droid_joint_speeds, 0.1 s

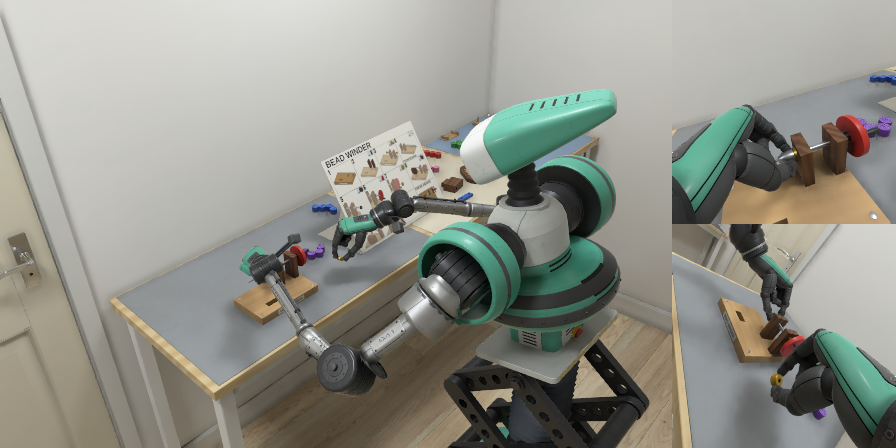R joints 59 28 -57 104 44 -46 14, 557 74 881, 25 32 -91, 59 70 41, 5, tips 15 32 124, 16 61 126, 7 44 67, -10 41 59, -22 41 54. L joints 39 43 -17 91 64 -48 16, 654 247 880, 25 -50 -83, -96 0 -29, 3, tips 16 -33 124, 16 -58 126, 7 -45 63, -10 -43 55, -22 -42 51. Torso joints 195. Base. Camera -470 1009 1773, 65 -58 -50, -69 -72 -6

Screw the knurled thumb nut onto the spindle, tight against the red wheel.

[-0.21, -0.01, 0.20, -0.14, 0.24, 0.39, 0.15, 1.00, 0.000, 0.000, 0.000, 0.000, 0.000, 0.000, 0.000, 0.000, 0.000, 0.000, 0.000, 0.000, 0.000, 0.000, 0.000, 0.34, -0.05, -0.17, -0.22, 0.00, -0.48, 0.17, 1.00, 0.000, 0.000, 0.000, 0.000, 0.000, 0.000, 0.000, 0.000, 0.000, 0.000, 0.000, 0.000, 0.000, 0.000, 0.000, 0.000, 0.000, 0.000, 0.00]
